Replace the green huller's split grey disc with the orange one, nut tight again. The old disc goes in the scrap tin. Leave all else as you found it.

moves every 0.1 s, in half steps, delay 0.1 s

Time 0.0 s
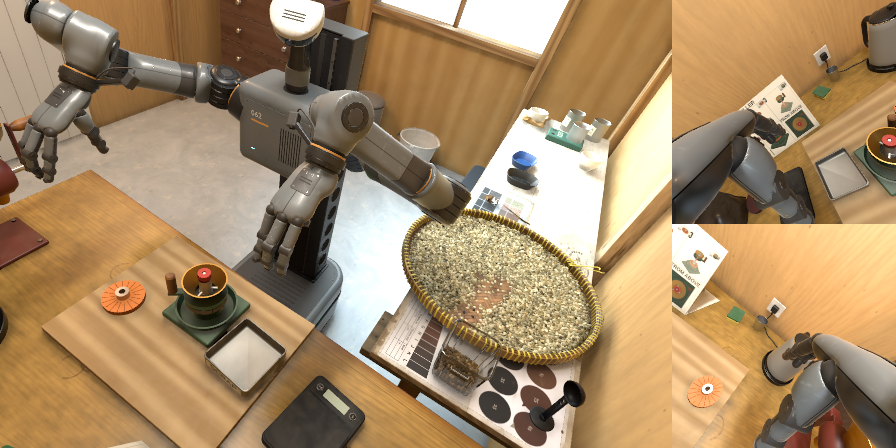C542 R394626405500600501450501413096t517487622i529606624m506607625r482607621e373619498 L499622364500600501550499587096t517513622i529394623m506393625r482393621e580626413

hold
L500498500
L500496500
Re498496502 L500492500e500490500
Re496492504 L500486500e502484502
Re496488506 L500480502e502480502
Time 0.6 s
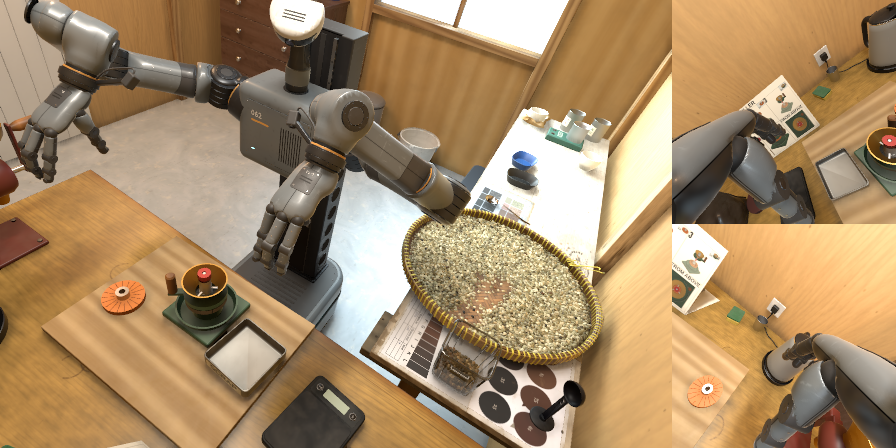C542 R394626405500600501450501413096t517487622i529606624m506607625r482607621e372618498 L499620364500600501550499587096t517513622i529394623m506393625r482393621e579624413

R500502502e496488506 L500478502e500478500
Re494486508 L500474500e500474500
Re494482508 L500470500e500470500
Re494480508 L500468500e500468500
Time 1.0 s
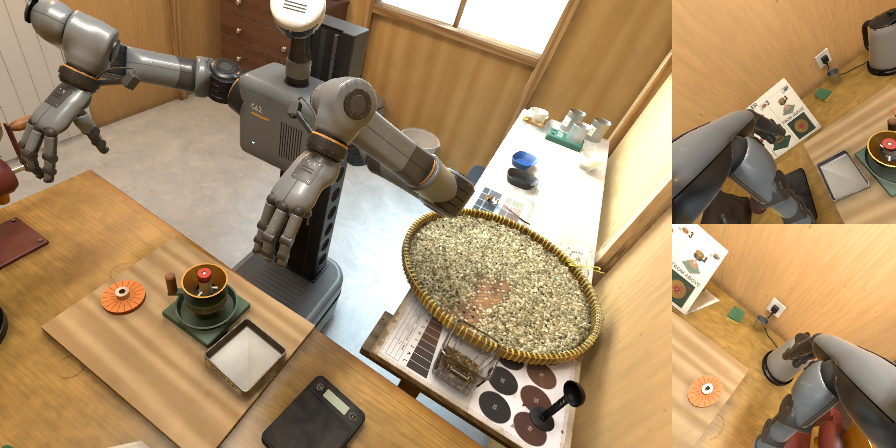C542 R394626405500600501450501413096t517487622i529606624m506607625r482607621e371614500 L499615364500600501550499587096t517513622i529394623m506393625r482393621e579619413

Re494480508 L500466500e500464500
Re494478510 L500462500e502462502
Re494476510 L500458500e500458502
Re496476508 L500456500e500460500
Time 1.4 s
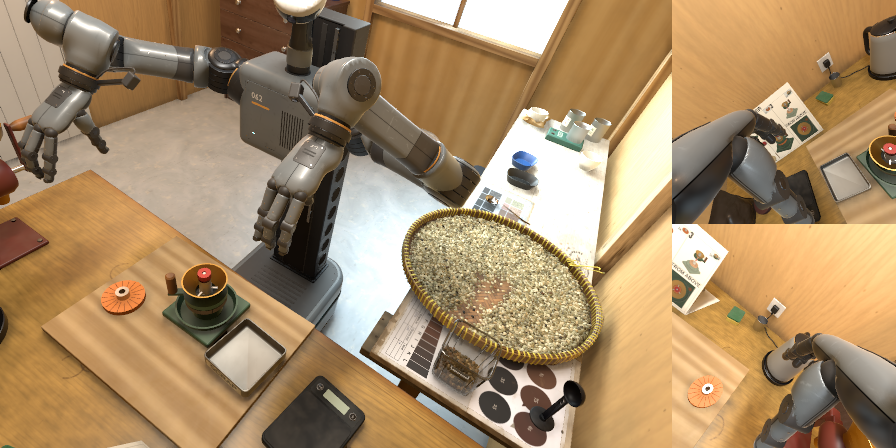C542 R394626405500600501450501413096t517487622i529606623m506607625r482607621e370610502 L499607364500600501550499587096t517513622i529394623m506393625r482393621e579611413

R500500500e496476508 L500456502e498460498
Re496476508 L500456502e498460498
Re496476508 L500454500e498458498
Re496474508 L500454500e498458498
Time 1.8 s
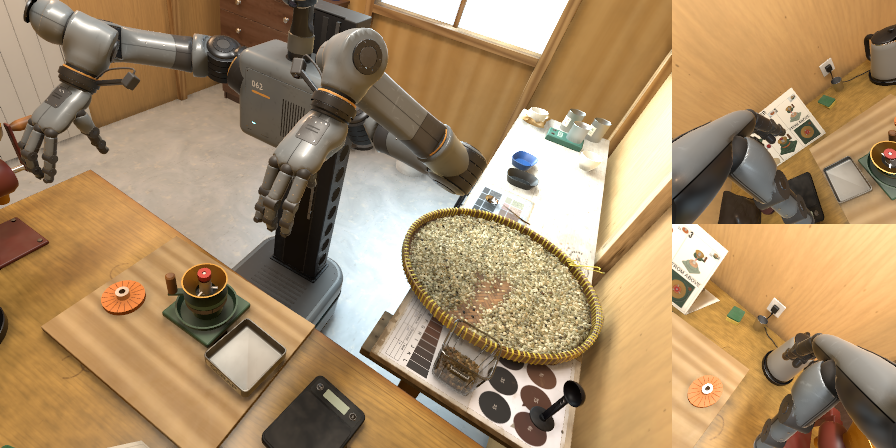C542 R394626405500600501450501413096t517487622i529606623m506607625r482607621e369605503 L499598364500600501550499587096t517513622i529394623m506393625r482393621e579602413

Re496472508 L500454500e500456500
Re496472508 L500456500e500456500
Re498472508 L500458500e502456502
Re498474506 L500460500e500460500
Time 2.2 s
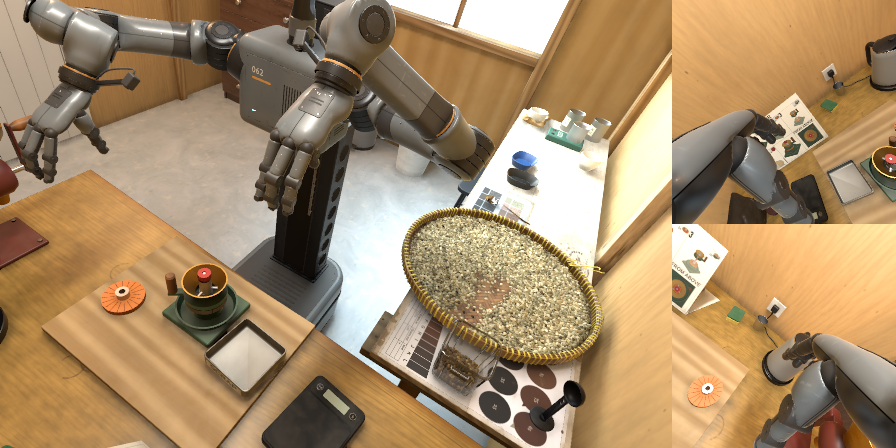C542 R394626405499600501450501413096t517487622i529606623m506607625r482607621e369598505 L499588364500600501550499587096t517513622i529394623m506393625r482393621e579592413

R500500500e498476506 L502460500e500460500
Re498474506 L500464500e504460502
Re498472506 L500468500e506460504
R502498500e498476504 L500470500e502464502
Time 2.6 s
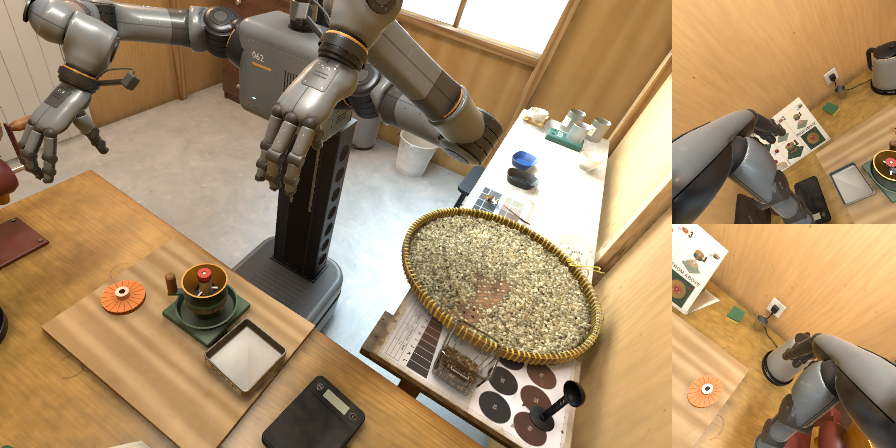C542 R394626405500600501450501413096t517487622i529606623m506607625r482607621e369593506 L499580364500600501550499587096t517513622i529394623m506393625r482393621e579584413

Re500482504 L500474502e502472502
L500478500e500480500
R500498500e500488502 L500480500e500482500
Re500490502 L500486500e500488500
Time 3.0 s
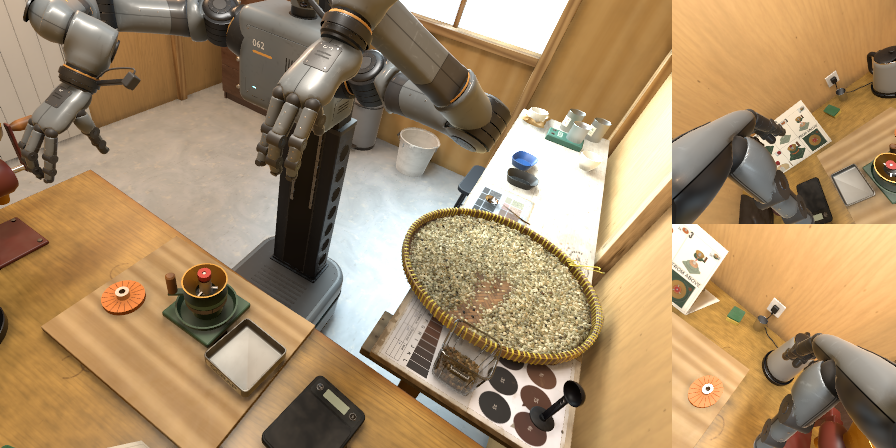C542 R394626405499600501450501413096t517487622i529606623m506607625r482607621e368590507 L499575364500600501550499587096t517513622i529394623m506393625r482393621e580579413

L500490500e500490500
hold
hold
hold
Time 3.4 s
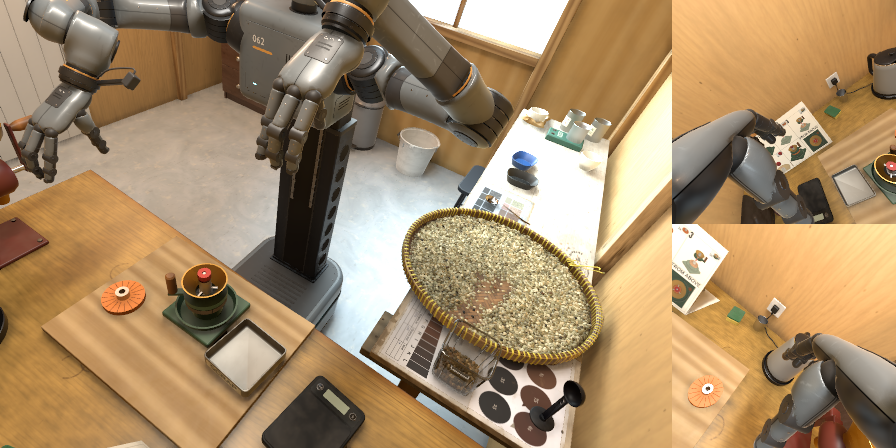C542 R394626405499600501450500413096t517487622i529606623m506607625r482607621e368589507 L499573364500600501550499587096t517513622i529394623m506393625r482393621e580577413

hold
L500498502 B500500501
B501500508
B502500520
L502500498 B504500534
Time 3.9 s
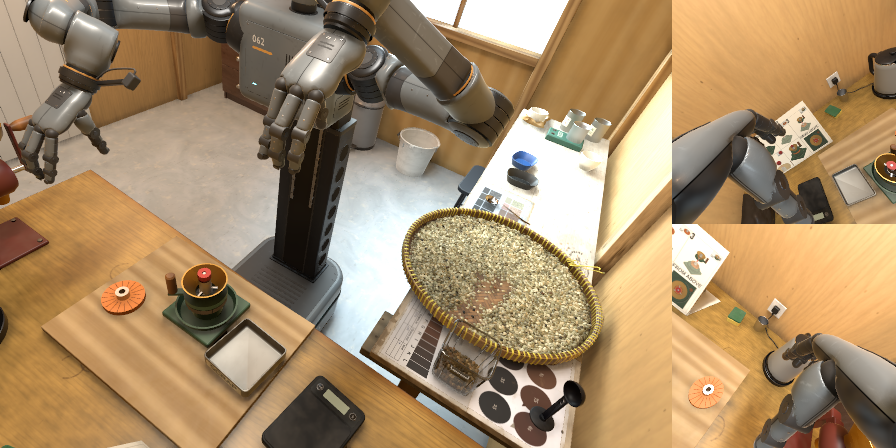C542 R396626403500600501452500412096t517487622i529606623m506607625r482607621e368589504 L502573364501600501548499588096t517513622i529394623m506393625r482393621e582577415

R504500496 L506500498 B505500546
B506500555
R504498498 B507500563
L502500500 B509501570
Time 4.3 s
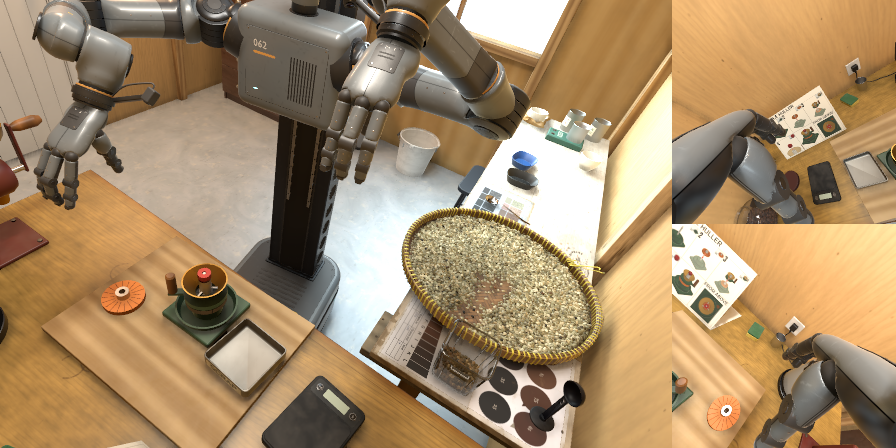C542 R414626386499600501466501406096t517487622i529606623m506607625r482607621e371589481 L525573364500600501534499594096t517513622i529394623m506393625r482393621e595577427

L502500500 B509501575
L502500500 B509501578
R504500500 B509501579
B509501578
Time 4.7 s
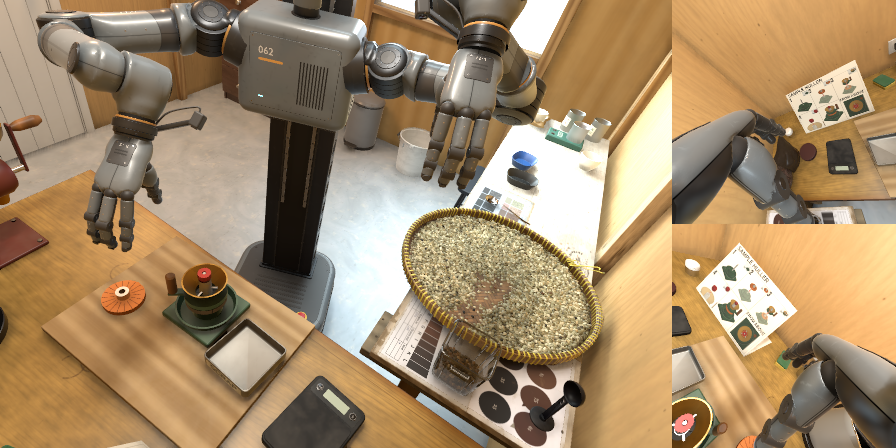C542 R444626366499600501488501401096t517487622i529606623m506607625r482607621e381589450 L557573370500600501511499599096t517513622i529394623m506393625r482393621e612577448

B509501575
B508501569
B507500562
B506500553
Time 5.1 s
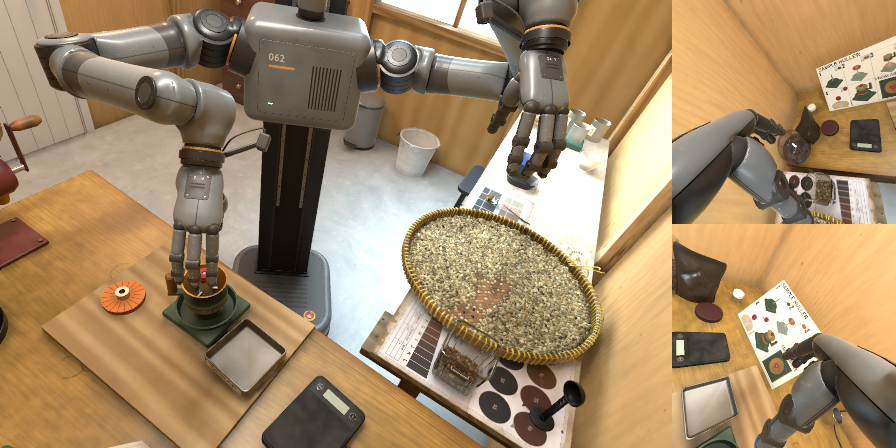C542 R472626356499600501507501400096t517487622i529606623m506607625r482607621e392589429 L582573381500600501493499600096t517513622i529394623m506393625r482393621e620577465

R496498502 B506500543
L496498500 B504500531
B502500519
R496500500
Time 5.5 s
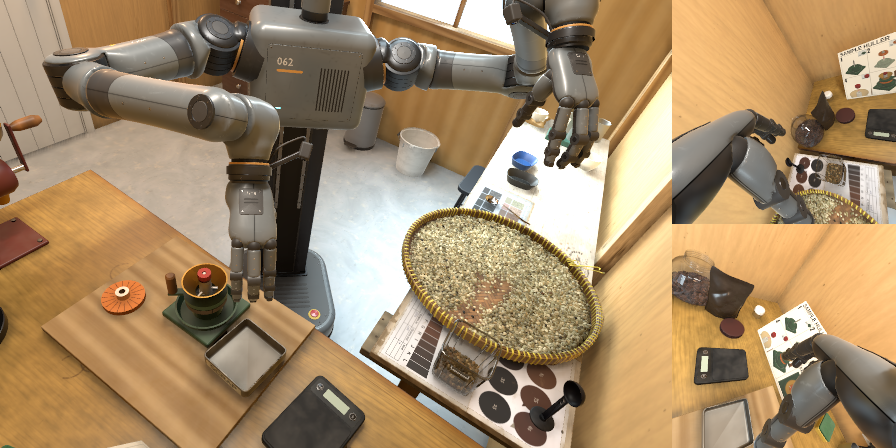C542 R491626352499600500519501402096t517487622i529606623m506607625r482607621e404589412 L597573390500600501481499598096t517513622i529394623m506393625r482393621e625577481

R494500500 L496498500
hold
hold
hold
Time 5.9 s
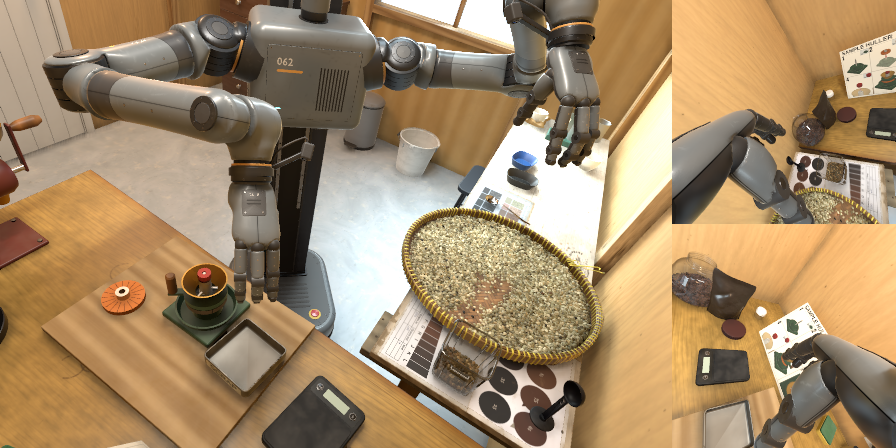C542 R490626352499600500519501402096t517487622i529606623m506607625r482607621e404589412 L596573390500600501480499598096t517513622i529394623m506393625r482393621e625577480

hold
hold
hold
hold
Rr500498500
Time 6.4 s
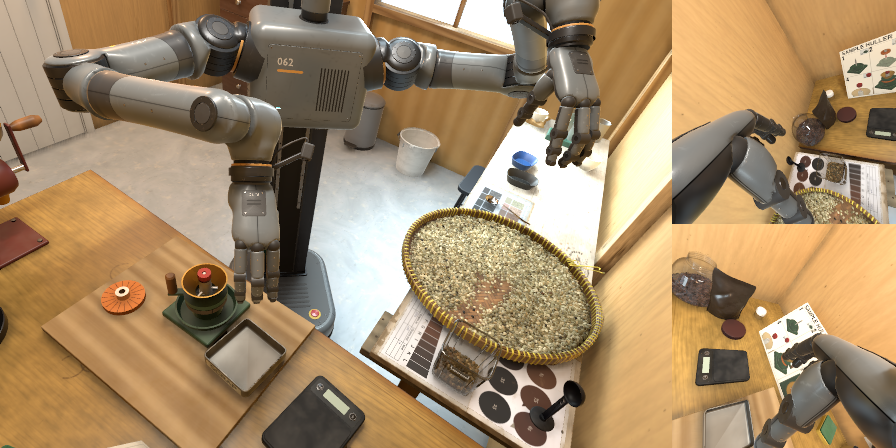C542 R490626352499600500519501402096t517487622i529606623m506607625r482607621e404589412 L596573390500600501481499598096t517513622i529394623m506393625r482393621e625577480

Rr502475501
Rr505446485
Rr504442459
Rr502462447
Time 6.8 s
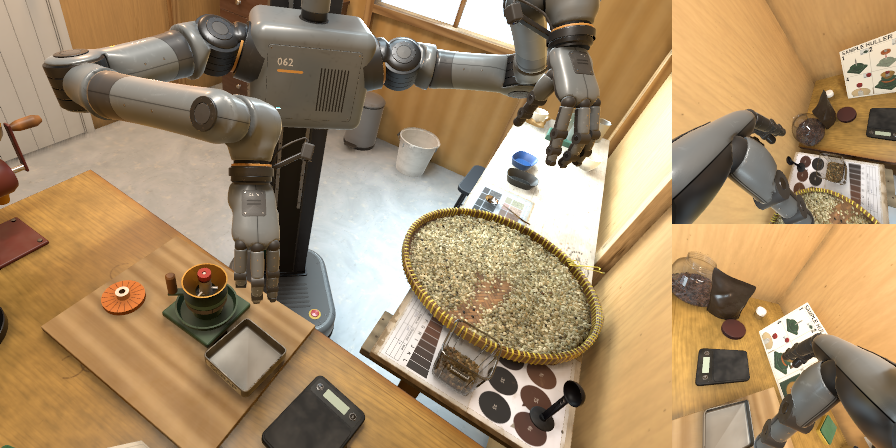C542 R490626352499600500519501402096t517487622i529606623m506607625r487553605e404589412 L596573390500600501481499598096t517513622i529394623m506393625r482393621e625577480

Rr500487466
hold
Rr500500495
R498502502500508500500t500503501i500497501m500497500
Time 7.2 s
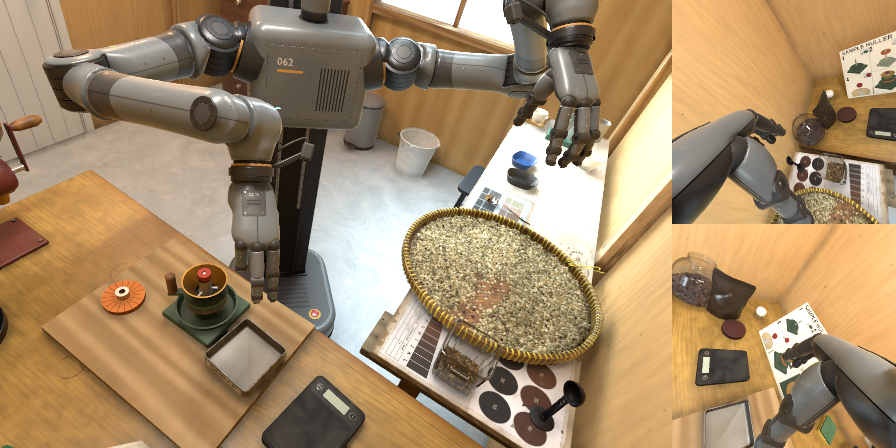C542 R490626352499600500519501402096t517487622i529606623m506607625r487540570e404589412 L596573390500600501480499598096t517513622i529394623m506393625r482393621e625577480

R488510510500536500500t500508502i499492501m500491500
R477520521502566500500t500512502i499489501m500488500
R473524525500584500500t500510501i499488500m500488500
R473526527500590500500t500511500i499489500m500488500
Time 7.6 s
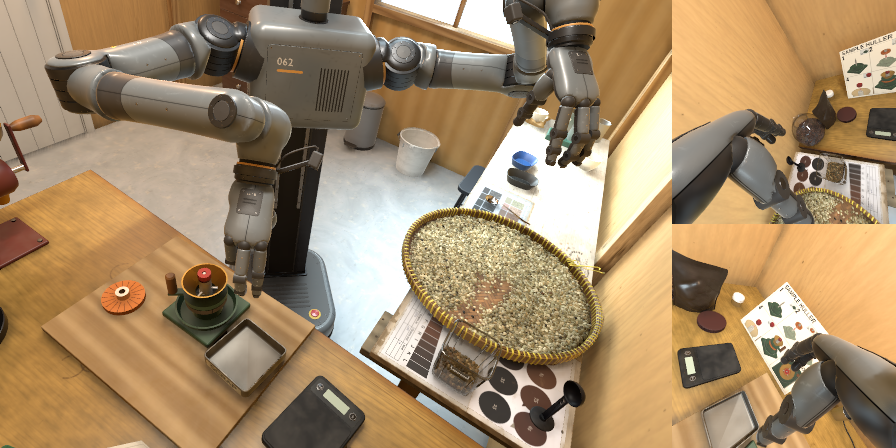C542 R486630356500600501478501402079t517498624i528594625m506595625r487540567e407589410 L596573390500600501480499598096t517513622i529394623m506393625r482393621e625577480

R471528527502590502500t500509500i499489500m500488500e539496475
R471526527502590502500t500510500i499488500m500488500e541474477 Le500500500
R469526525502592502500t500510500i499489500m500488500e541462479 Le500496502
R469524527500592502500t500509500i499494500m500493500e541460481
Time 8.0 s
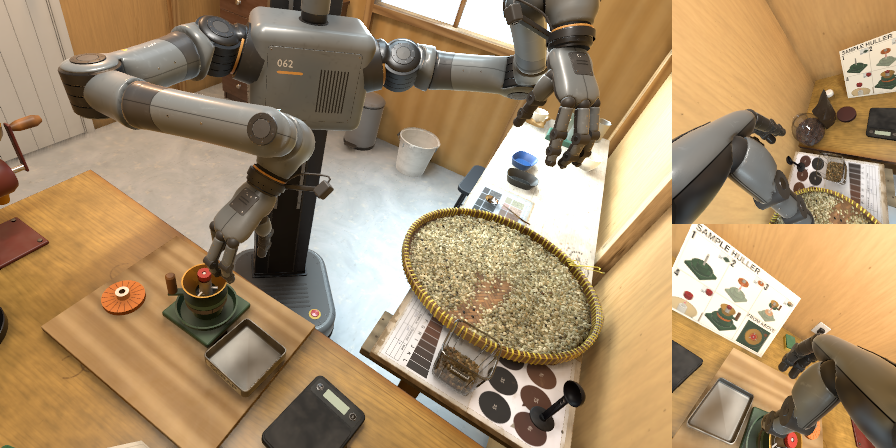C542 R480635362501600501423501437053t517510624i526579625m506580625r487540567e415585406 L596573390500600501480499598096t517513622i529394623m506393625r482393621e625577480

R469526527502592502500t500509500i500495500m500495500e538464485
R469524527502590502500t500504499i500496499m500496499r500500499e532462489
R469526525502592500500t501522495i499485497m500486496r500500497e522474493
R469526525502592500500t500502500i500499500m500499500r500500499e510486498
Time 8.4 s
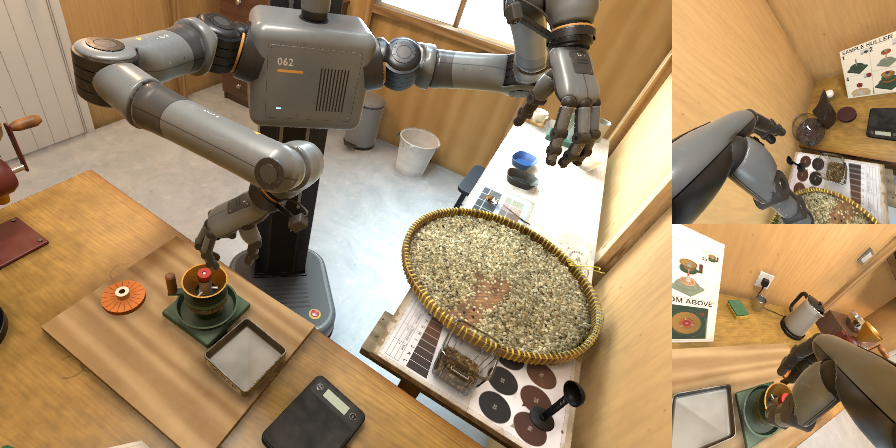C542 R473641367501600500400501499033t517522623i526571624m506571623r487540566e421578404 L597573390500600501480499598096t517513622i529394623m506393625r482393621e625577481

R469526527502590500500t501513498i500495500m500495500e504486500
R469526527502588500500t499492502i501506501m500506502r500500502e496480504
R471522525502584500500e492476506
R477520521502572500500e486484508
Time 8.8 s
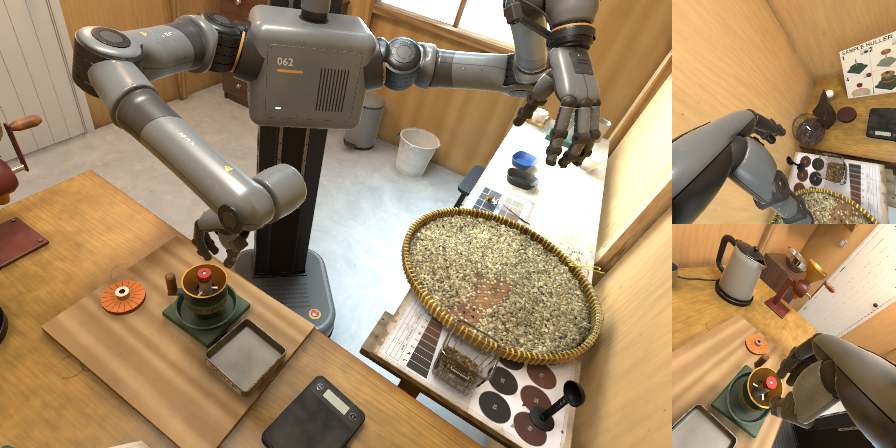C542 R467646373501600500419501559032t517523623i526572624m506572624r487540567e421574404 L596573390500600501480499598096t517513622i529394623m506393625r482393621e625577481

R486510510502544500500
R494504504
hold
hold
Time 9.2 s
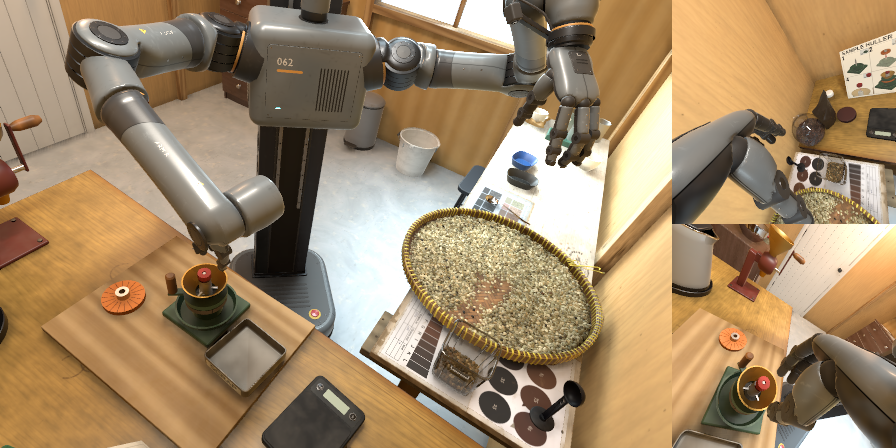C542 R465648374501600501432500573036t516520624i526573624m506573624r487540567e419574405 L596573390500600501480499598096t517513622i529394623m506393625r482393621e625577481

R496494504500536500500
R490492508500572500500
R482496513500586500500
R480504515500588500500
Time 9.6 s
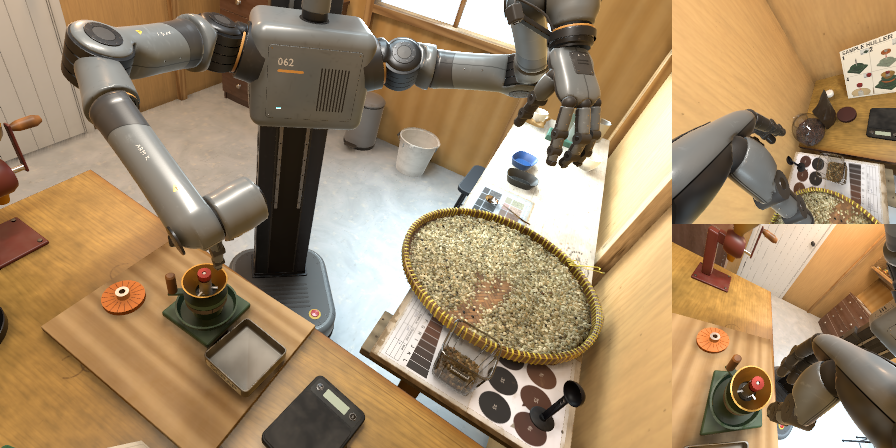C542 R464647376500600500467500594036t516520624i526573624m506573624r487540567e414576407 L597573390500600501480499598096t517513622i529394623m506393625r482393621e625577481

R482508515500588498500
R484510514500588498500
R486512512502588498500e441498544
R486514510502588498500
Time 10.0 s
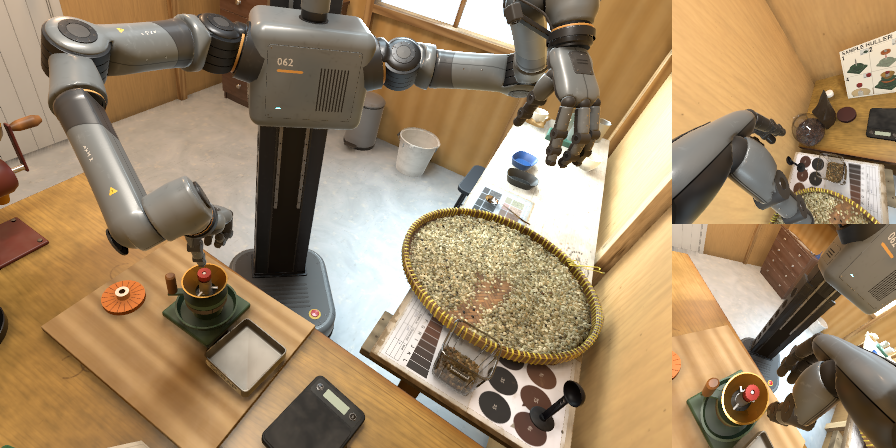C542 R460649379500600499531501595036t516520624i526573624m506573624r487540567e402577415 L596573390500600501481499598096t517513622i529394623m506393625r482393621e625577481

R486516510500588498500
R488516510500588498500
R490516510500588498500
R490518510500588498500
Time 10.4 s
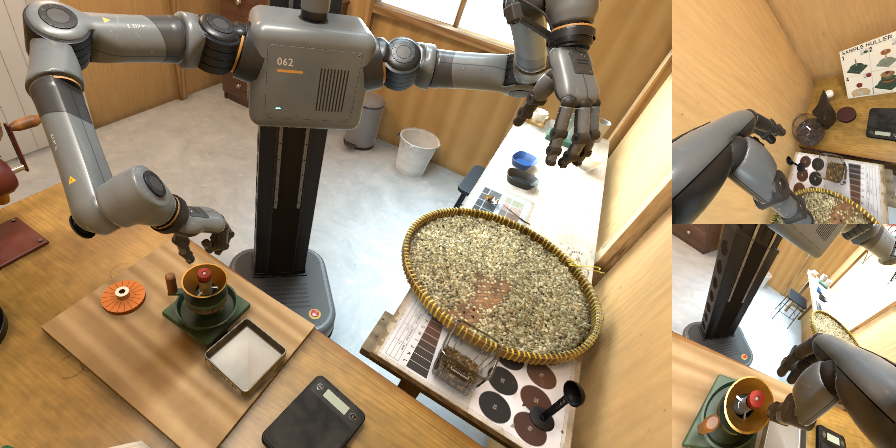C542 R458653380500600499582501557036t516520624i526573624m506573624r487540567e390576427 L596573390500600501481499598096t517513622i529394623m506393625r482393621e625577481

R492520508500588498500
R494522506500588498500
R496522504500584500500
R498518502500576500500
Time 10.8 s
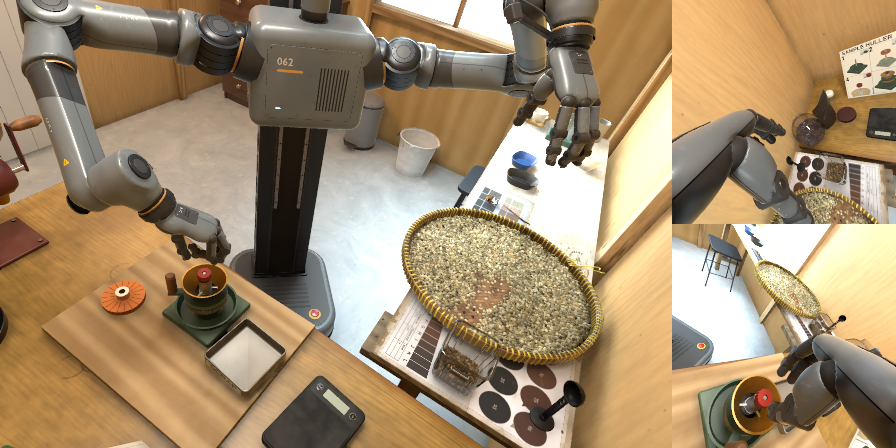C542 R456657382499600500600501497036t516520624i526573624m506573624r487540567e382573440 L596573390500600501481499598096t517513622i529394623m506393625r482393621e625577481

R500510502500546498500
R500504502498516498500
R500500500
hold
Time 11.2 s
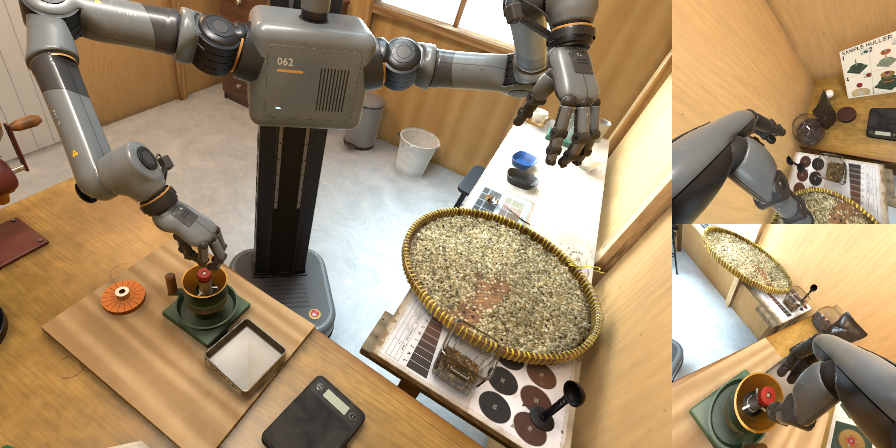C542 R456659382499600499597501476036t516520624i526573624m506573624r487540567e381572443 L596573390500600501480499598096t517513622i529394623m506393625r482393621e625577481

R500502500
R502518500
R504534502502500498500
R504542502
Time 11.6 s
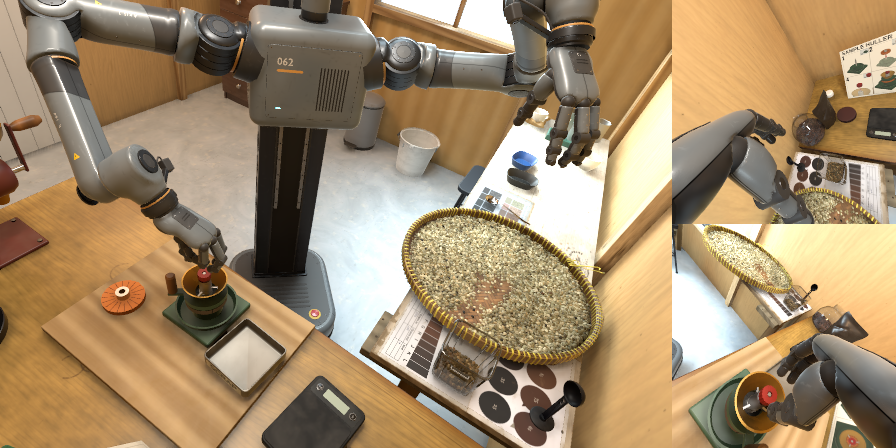C542 R457662382500600500597500476036t516520624i526573624m506573624r487540567e381573442 L596573391500600501480499598096t517513622i529394623m506393625r482393621e625577481

R502542500
R500534500
R500524500e506504488
hold
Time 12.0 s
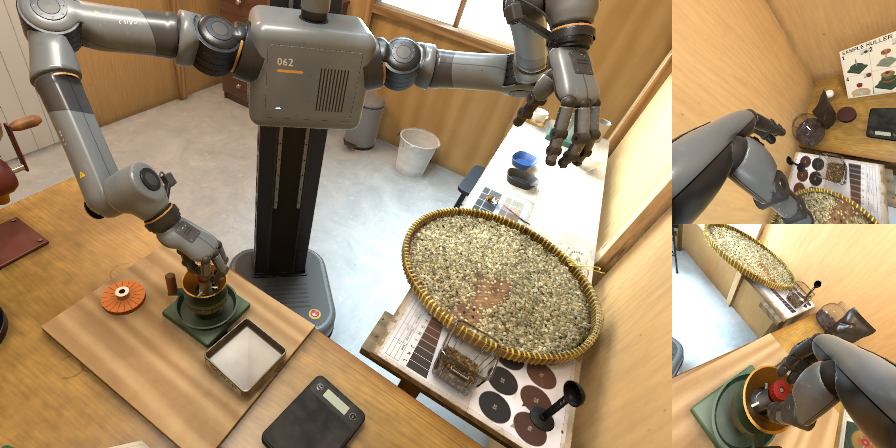C542 R457670382500600500597500476036t516520624i526573624m506573624r487540567e382576439 L596573390500600501480499598096t517513622i529394623m506393625r482393621e625577481

R500502500
hold
Rt500507500i500496500m500495500
Ri499490500m500489500
Rt500507500i499490500
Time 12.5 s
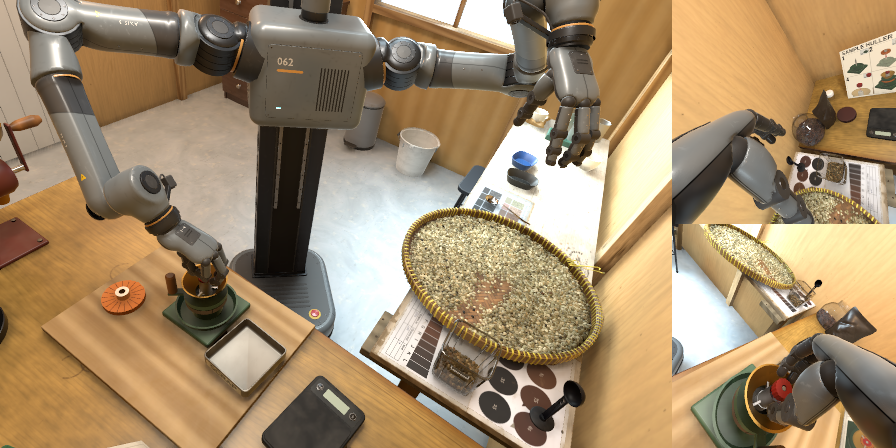C542 R457670382500600500597500476031t516523624i526571624m506571625r487540567e383576438 L596573390500600501480499598096t517513622i529394623m506393625r482393621e625577481

Rt500505500i500496500m500495500
Rt500504500i500502500m500501500
Rt501509498i500495499m500495498r500500499
Rt503525491i499486496m500486494r500500497
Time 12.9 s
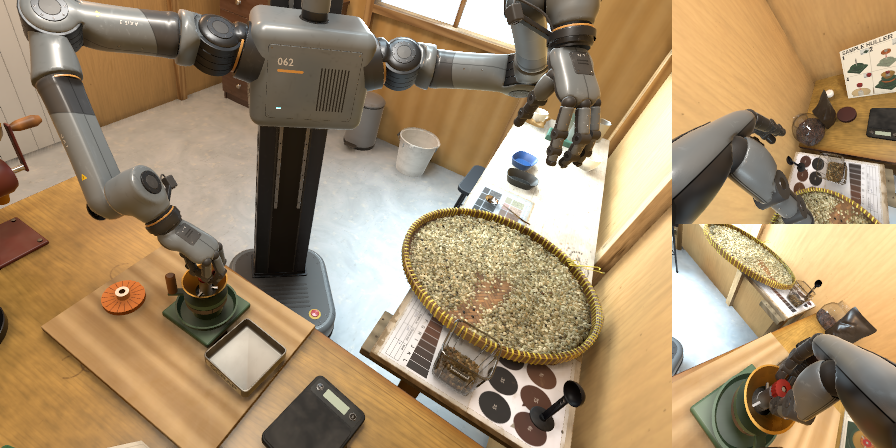C542 R457670382500600500597500476022t516528624i525567625m506567625r487540567e383576438 L597573390500600501480499598096t517513622i529394623m506393625r482393621e625577481

Rt505538482i498478492m500478490
Rt505536483r500500497
R500500500t504533485i498480493m500481491r500500497
Rt504530487i499482494m500482492r500500497
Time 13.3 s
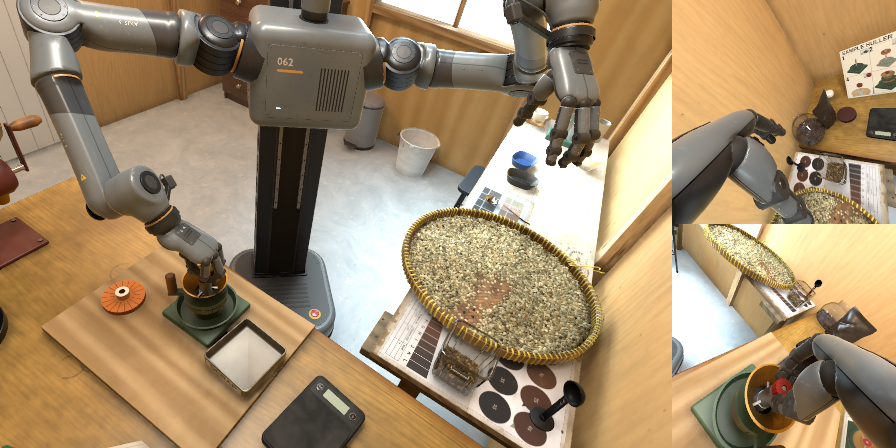C542 R457670382500600500597500476018t516531623i525565624m506565625r487540563e383576438 L596573390500600501480499598096t517513622i529394623m506393625r482393621e625577481

Rt504527488i499484494m500484493r500500497
Rt503524490i499486495m500486494r500500497
R500500500500490500500t503521493i499487496m500487495
R498500500500472500500r500501497
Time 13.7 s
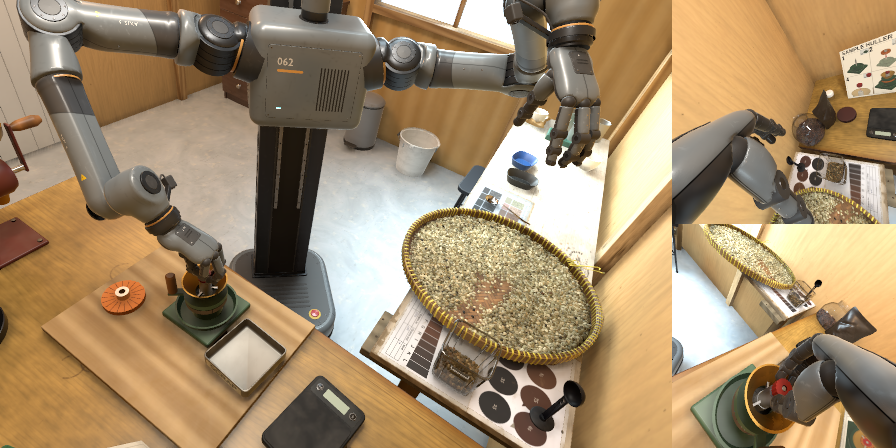C542 R457670382500600500598500479018t517530623i525565624m506565625r487540559e383576438 L596573390500600501480499598096t517513622i529394623m506393625r482393621e625577481

R498500500500452500500t503523492
R500500500500436502500t501523492
R500500502500422502500r500501499
R500500502500414500500t497525490i499484495m500488495
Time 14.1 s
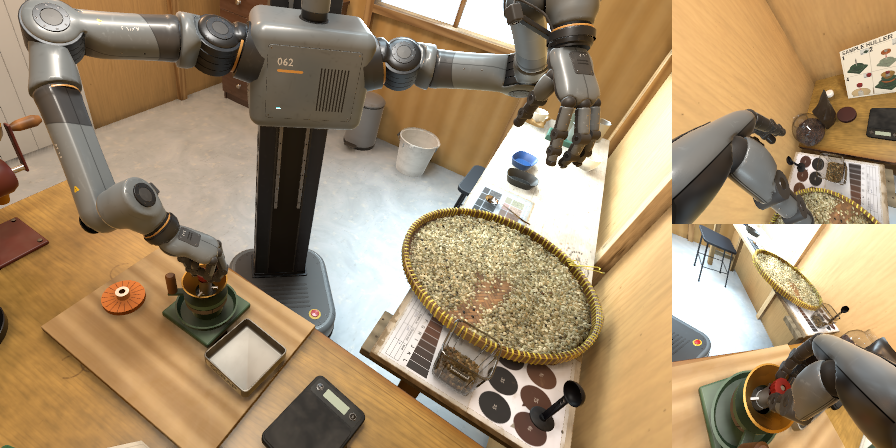C542 R457670381500600500597500522018t521530623i525566625m506563624r487542557e386580431 L596573390500600501480499598096t517513622i529394623m506393625r482393621e625577481

R500500502500410500500t496526490r500501499
R500500502500410502500
R500500500500430502500t501526490m500487494
R502500498500466502500i499487496
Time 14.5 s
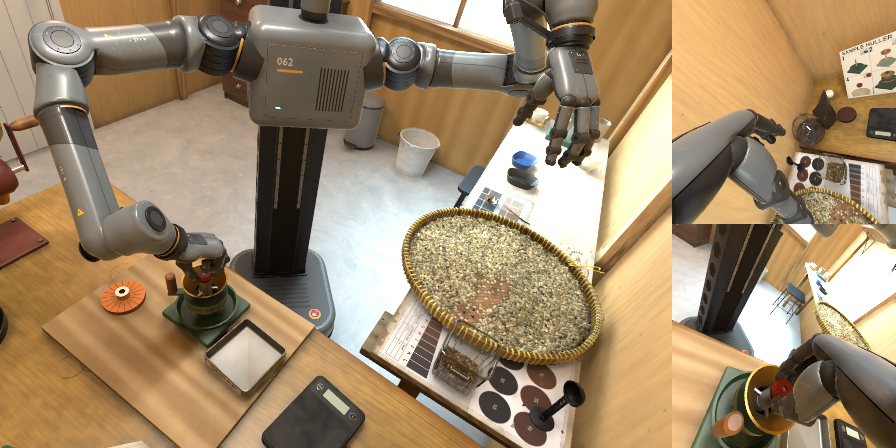C542 R457670382501600500567500574018t515529623i525564624m506565625r486543556e395584420 L596573390500600501480499598096t517513622i529394623m506393625r482393621e625577481

Rt504524491i499488496
Rt504524492m500488495
R500500500500500500500i499489496
Rt503524492
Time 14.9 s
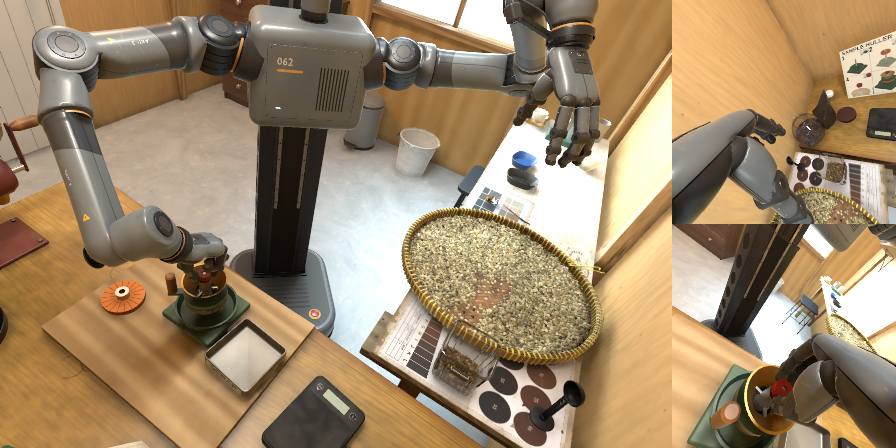C542 R457670382500600500564500577018t515529623i525564624m506564625r486543556e396585419 L596573390500600501481499598096t517513622i529394623m506393625r482393621e625577481

hold
R500500500498476500500e519494483
R500502500498430500500t504525491i499488496m500487495
R500502498500398500500
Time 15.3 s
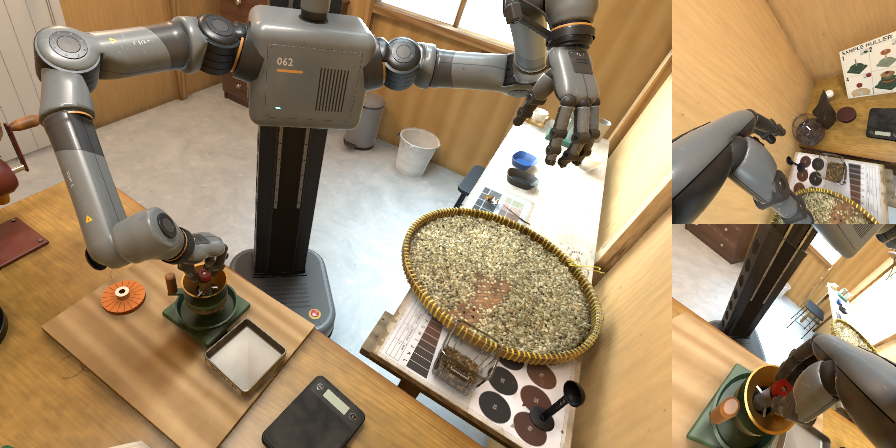C542 R457670381501600499545500590018t515529623i525564624m506564625r486543556e400584416 L596573391500600501480499598096t517513622i529394623m506393625r482393621e625577481

R502502498500386502500t504526490
R504502500498384502500t504527490i499487496m500487494
R504502502498384502500
R504502502500386502500t503528489i499486495m500486494
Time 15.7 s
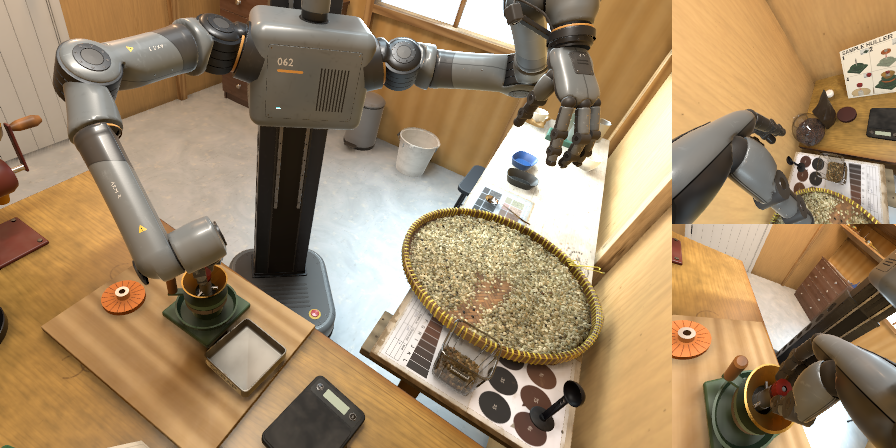C542 R457670381501600500463501593018t517529623i525564624m506564624r486543556e412583408 L596573390500600501480499598096t517513622i529394623m506393625r482393621e625577481

R504502502500386502500e535474483
R504502504498384502500
R504502504498384500500
R504500504500410500500t503529488i499485495
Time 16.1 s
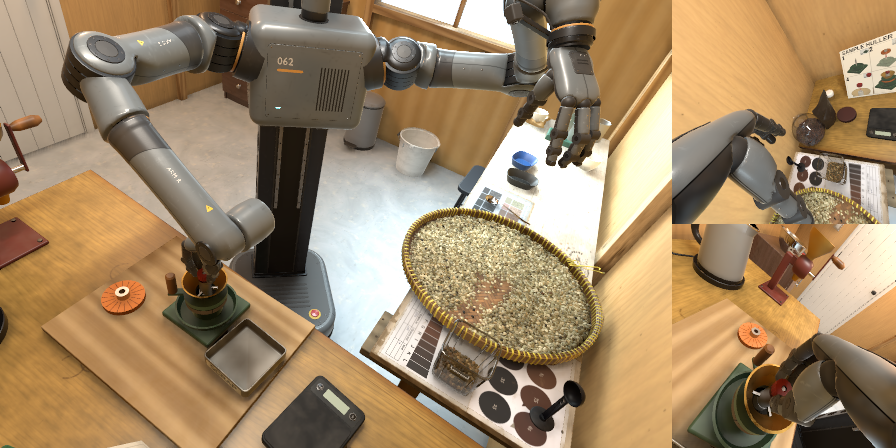C542 R458670381500600500406500534018t517530623i525564624m506564624r486543556e416577406 L597573390500600501480499598096t517513622i529394623m506393625r482393621e625577481

R502500504500454500500i499484495
R502502504
hold
hold
